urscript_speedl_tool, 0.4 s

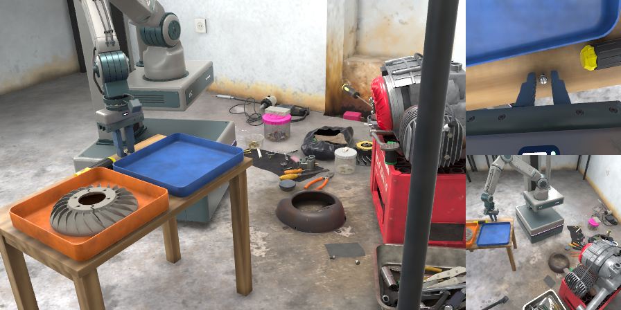R -312 511 1182, -1 100 1, -70 0 -71, 21. Base. Camera 952, -2 42 91, 100 6 0

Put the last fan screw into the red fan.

speedl(in_tool([0.000, 0.000, 0.011, 0.00, 0.00, 0.00]), a=5)
rq_move(205)
set_base([0.000, 0.000, 0.000])
